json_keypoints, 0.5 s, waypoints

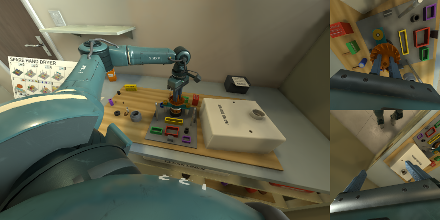R 392 -142 434, 0 0 -100, 0 100 0, 110. L 484 322 133, 1 1 -100, -100 0 -1, 21. Base. Head 42 43. Camera 91 55 484, 54 49 -68, 67 -74 0
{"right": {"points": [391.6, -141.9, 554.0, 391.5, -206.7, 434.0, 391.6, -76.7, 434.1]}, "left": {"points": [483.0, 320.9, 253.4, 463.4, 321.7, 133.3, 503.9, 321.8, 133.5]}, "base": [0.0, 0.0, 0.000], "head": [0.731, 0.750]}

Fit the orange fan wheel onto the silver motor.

{"right": {"points": [391.5, -141.8, 554.1, 391.5, -206.6, 434.0, 391.6, -76.6, 434.1]}, "left": {"points": [482.9, 321.3, 227.0, 467.7, 322.0, 106.9, 499.5, 322.0, 107.1]}, "base": [0.0, -0.2, 0.000], "head": [0.730, 0.749]}
